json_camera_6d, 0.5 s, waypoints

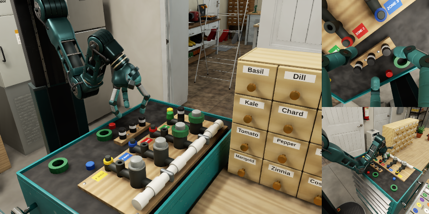R -109 8 897, 4 91 42, -98 -5 21, 73, tips 0 -44 152, 39 22 152, -39 22 152. Base. Camera 504, -4 -90 -42
{"arm": {"position": [-0.109, 0.008, 0.897], "rotation": [-0.210, 0.418, -0.884, -0.977, -0.049, 0.209], "gripper": 0.073, "thumb": [0.000, -0.044, 0.152], "index": [0.039, 0.022, 0.152], "middle": [-0.039, 0.022, 0.152]}, "base": [0.000, 0.000, 0.000]}

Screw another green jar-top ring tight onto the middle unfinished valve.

{"arm": {"position": [-0.205, 0.051, 0.952], "rotation": [-0.073, 0.428, -0.901, -0.997, 0.005, 0.083], "gripper": 0.073, "thumb": [0.000, -0.044, 0.152], "index": [0.039, 0.023, 0.152], "middle": [-0.040, 0.023, 0.152]}, "base": [0.000, 0.000, 0.000]}
